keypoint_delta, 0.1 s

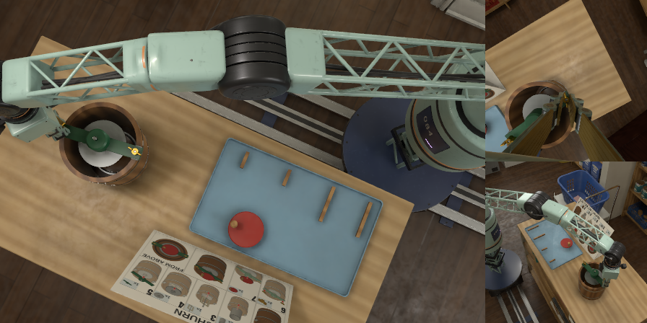R -441 1272 265, 0 100 0, -47 0 88, 14. Base. Camera 1506, 1 99 14, 100 -1 0

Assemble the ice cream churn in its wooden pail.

R500498500489500510511500490 B500500500
